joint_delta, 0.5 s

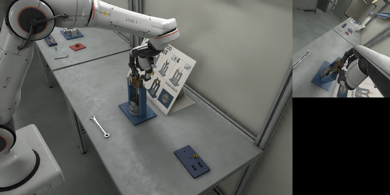R joints 9 26 86 -115 -87 100, 636 48 219, 1 0 -100, 11 99 0, 0, tips 19 52 155, 30 78 157, 9 63 102, -14 59 90, -31 57 82. Torso joints 530. Base. Camera 127 -633 778, 49 62 -62, 78 -62 0

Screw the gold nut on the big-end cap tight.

R500500500500501499502t506496499i496504499m500500500r500500499l500500500
